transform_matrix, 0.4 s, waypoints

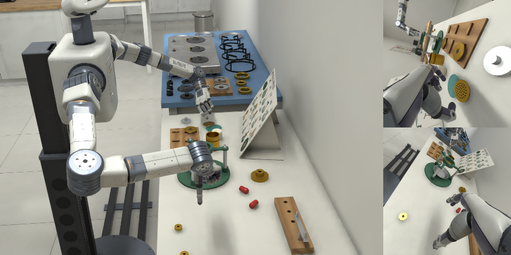R 437 -344 173, 0 0 -100, 27 96 0, 96, tips 15 -9 124, 24 103 125, 6 103 125, -10 40 66, -21 39 59. L 507 453 49, 44 -22 -87, 27 96 -10, 38, tips 15 -10 114, 15 -83 115, 6 -44 74, -10 -40 66, -21 -39 59. Base. Camera 390 -1559 1047, 1 89 -47, 100 -4 -4
right matrix: -0.962 0.274 0.001 0.437 0.274 0.962 -0.004 -0.344 -0.002 -0.004 -1.000 0.173; gripper: 0.096; thumb: 0.015 -0.009 0.124; index: 0.024 0.103 0.125; middle: 0.006 0.103 0.125; ring: -0.010 0.040 0.066; little: -0.021 0.039 0.059
left matrix: -0.855 0.266 0.445 0.507 0.186 0.958 -0.217 0.453 -0.484 -0.103 -0.869 0.049; gripper: 0.038; thumb: 0.015 -0.010 0.114; index: 0.015 -0.083 0.115; middle: 0.006 -0.044 0.074; ring: -0.010 -0.040 0.066; little: -0.021 -0.039 0.059
base: 0.000 0.000 0.000

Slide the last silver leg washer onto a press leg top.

right matrix: -0.962 0.273 0.000 0.437 0.273 0.962 -0.004 -0.345 -0.001 -0.003 -1.000 0.173; thumb: 0.015 -0.010 0.124
left matrix: -0.871 0.255 0.421 0.512 0.183 0.962 -0.202 0.450 -0.457 -0.099 -0.884 0.005; thumb: 0.015 -0.011 0.113; index: 0.015 -0.083 0.114; ring: -0.010 -0.040 0.065
